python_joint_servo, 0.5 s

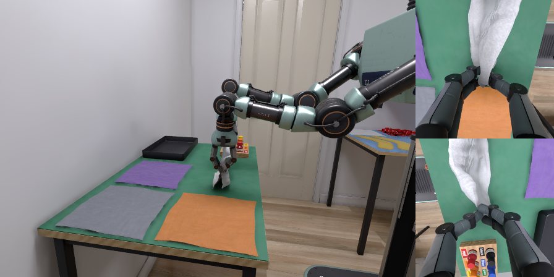R joints 45 -12 61 -4 -103 8, 636 -112 130, 4 9 -99, 100 -2 4, 0, tips 0 -12 143, 12 -4 145, -12 1 143. L joints 42 -15 57 -4 -97 8, 621 77 84, 2 -13 -99, -100 1 -3, 0, tips 0 8 146, 12 -4 147, -12 -5 147. Torso joints 717. Base. Camera 542 849 386, 17 -96 -24, -98 -18 2
right.servo_j([0.788, -0.211, 1.058, -0.068, -1.796, 0.146])
right.gripper.move(0.000)
right.move_thumb(0.000, -0.012, 0.143)
right.move_index(0.012, -0.004, 0.145)
right.move_middle(-0.012, 0.001, 0.143)
left.servo_j([0.729, -0.255, 0.996, -0.069, -1.693, 0.144])
left.gripper.move(0.000)
left.move_thumb(0.000, 0.008, 0.146)
left.move_index(0.012, -0.004, 0.147)
left.move_middle(-0.012, -0.005, 0.147)
torso.move(0.717)
base.move(0.000, 0.000, 0.000)

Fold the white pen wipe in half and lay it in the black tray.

right.servo_j([0.787, -0.211, 1.059, -0.068, -1.796, 0.146])
right.move_thumb(0.000, 0.005, 0.134)
right.move_index(0.012, -0.018, 0.136)
right.move_middle(-0.012, -0.010, 0.137)
left.servo_j([0.781, -0.240, 1.021, -0.037, -1.747, 0.134])
left.move_thumb(0.000, -0.019, 0.130)
left.move_index(0.012, 0.016, 0.136)
left.move_middle(-0.012, 0.015, 0.136)
